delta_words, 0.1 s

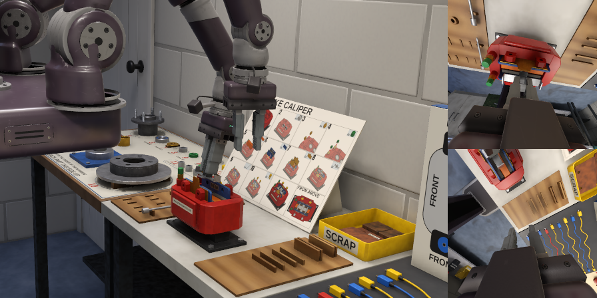R 59 301 1217, 1 100 0, 98 -1 22, 28. L -17 402 1382, -20 97 -13, 54 0 -84, 13. Base. Camera 557, 1 25 97, 100 -4 0

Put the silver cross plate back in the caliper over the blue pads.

R right 0 L down 5 away 1 close 13 B500500500
